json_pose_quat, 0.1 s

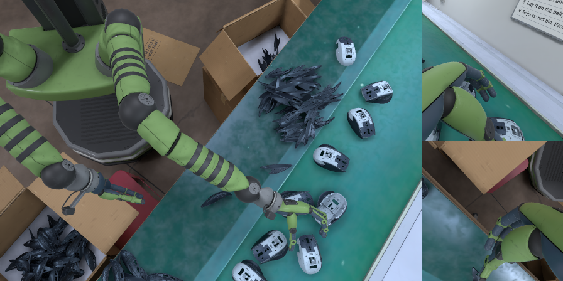R 645 242 874, 36 85 -40, -31 -30 -90, 29, tips 15 19 147, 23 63 144, 6 63 143. L 823 727 822, 79 27 -55, 26 -96 -9, 89, tips 15 12 145, 23 -91 144, 6 -92 144. Camera 799 441 1850, -30 4 -95, 13 99 0
{"right": {"position": [0.645, 0.242, 0.874], "rotation": [0.545, -0.802, 0.234, -0.063], "gripper": 0.029, "thumb": [0.015, 0.019, 0.147], "index": [0.023, 0.063, 0.144], "middle": [0.006, 0.063, 0.143]}, "left": {"position": [0.823, 0.727, 0.822], "rotation": [0.101, -0.875, -0.097, -0.464], "gripper": 0.089, "thumb": [0.015, 0.012, 0.145], "index": [0.023, -0.091, 0.144], "middle": [0.006, -0.092, 0.144]}}

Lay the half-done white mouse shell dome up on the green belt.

{"right": {"position": [0.645, 0.242, 0.873], "thumb": [0.015, 0.019, 0.146], "index": [0.023, 0.064, 0.144], "middle": [0.006, 0.064, 0.143]}, "left": {"position": [0.792, 0.716, 0.856], "rotation": [0.101, -0.875, -0.098, -0.463], "gripper": 0.086, "thumb": [0.015, 0.010, 0.143], "index": [0.023, -0.092, 0.144]}}
